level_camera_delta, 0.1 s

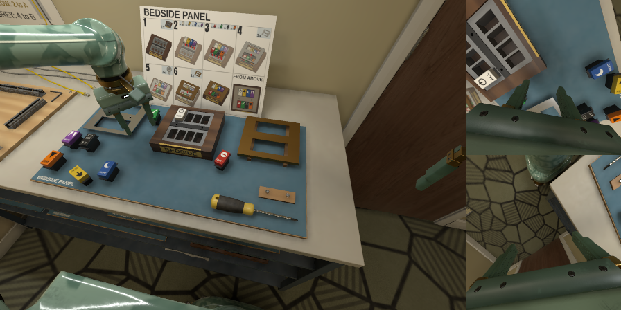R 383 310 145, -1 100 0, -82 -1 58, 110. L -253 384 403, 1 100 0, -84 1 -55, 55. Base. Head 12 52. Camera 473, 0 79 62, 100 0 0

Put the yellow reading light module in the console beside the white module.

R500500500500500500500 L463503465500537500500 B500500500
